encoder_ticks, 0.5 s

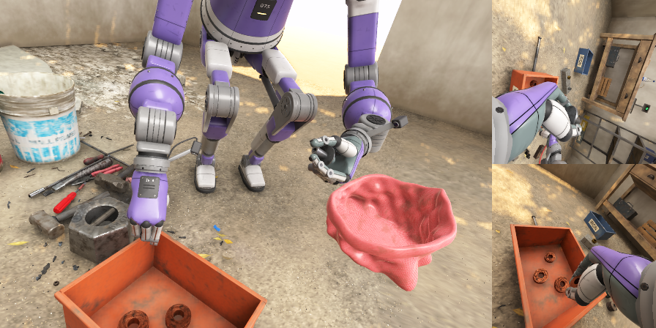R joints 31 12 2 97 6 -47 7, 480 -274 211, -4 -4 -100, 99 -10 -4, 0, tips 16 33 123, 18 51 122, 6 46 60, -11 43 56. L joints 42 25 -26 99 107 -32 53, 520 -4 441, 12 -91 39, -66 22 72, 4, tips 14 -33 123, 17 -59 124, 7 -45 63, -11 -43 56. Torso joints 19. Camera 881 -257 652, -80 29 -52, 24 96 16
2403,2188,2075,3157,2114,1513,2131,0,16,33,123,18,51,122,6,46,60,-11,43,56,2531,2332,1753,3178,3269,1681,2655,4,14,-33,123,17,-59,124,7,-45,63,-11,-43,56,19

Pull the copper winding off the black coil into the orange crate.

2491,2186,2017,2851,2088,1736,2165,0,15,65,108,21,29,109,6,45,63,-11,43,56,2531,2334,1753,3181,3268,1682,2658,1,15,-40,122,17,-53,123,7,-45,63,-11,-43,56,18
